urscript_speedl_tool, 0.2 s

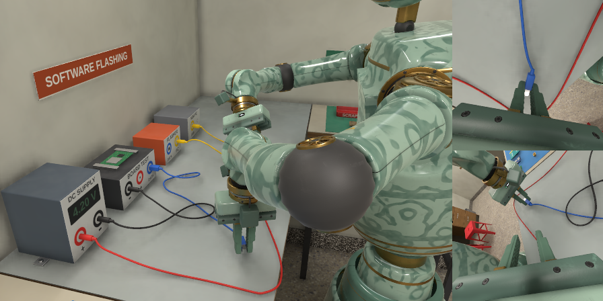R 56 373 772, 6 66 -75, -85 42 31, 31. L 35 479 584, -1 100 0, 99 1 17, 12. Base. Camera 511, 0 42 91, 100 0 0

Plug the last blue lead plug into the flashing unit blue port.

speedl(in_tool([0.002, 0.076, -0.052, 0.27, 0.14, 0.44]), a=5) # right
rq_move(183) # right
speedl(in_tool([0.027, -0.007, -0.083, 0.05, 0.09, 0.23]), a=5) # left
rq_move(255) # left
set_base([0.000, 0.000, 0.00])
